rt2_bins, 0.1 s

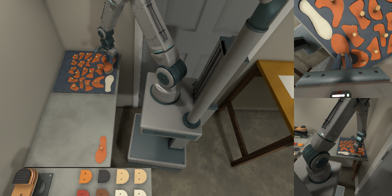R 425 -242 862, 0 1 -100, 90 -44 0, 11. Base. Camera 159 539 1687, -1 -55 -84, -99 -11 8

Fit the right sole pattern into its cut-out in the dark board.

0 128 127 127 128 128 133 255 128 128 128
